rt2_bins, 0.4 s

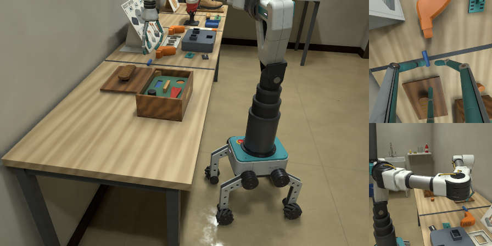R 573 -272 93, 0 0 -100, -53 85 0, 68, tips 0 -20 199, 17 10 199, -70 40 199. Base. Camera 580 1267 633, -10 -83 -55, -99 11 2

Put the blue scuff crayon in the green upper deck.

0 133 107 105 128 128 162 157 128 128 128 128 128 128 128 128 128 128 128 128
